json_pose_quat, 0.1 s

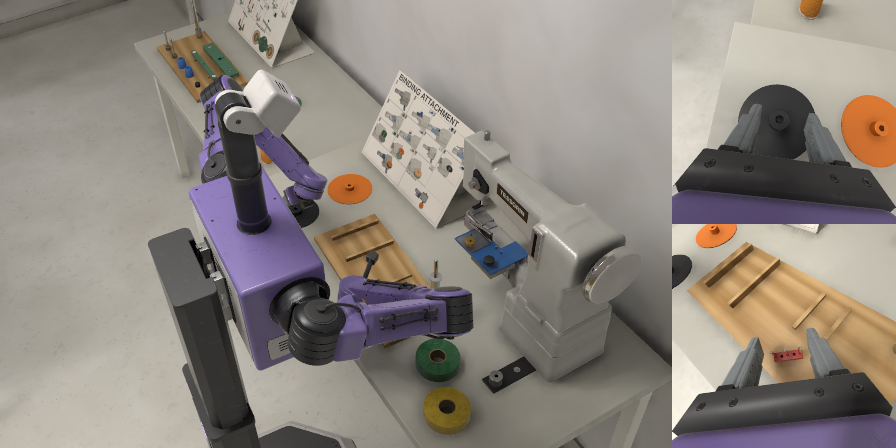R 358 128 75, 48 57 -67, 76 -65 0, 58. L 316 540 71, -1 65 -76, 100 2 0, 58. Base. Camera -204 -1096 1627, 26 67 -70, 91 -42 -6
{"right": {"position": [0.358, 0.128, 0.075], "rotation": [0.170, -0.829, -0.385, -0.369], "gripper": 0.058}, "left": {"position": [0.316, 0.540, 0.071], "rotation": [0.245, -0.657, -0.670, -0.244], "gripper": 0.058}, "base": [0.000, 0.000, 0.000]}

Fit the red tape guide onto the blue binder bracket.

{"right": {"position": [0.359, 0.128, 0.071], "rotation": [0.171, -0.828, -0.386, -0.369]}, "left": {"position": [0.316, 0.539, 0.071]}}
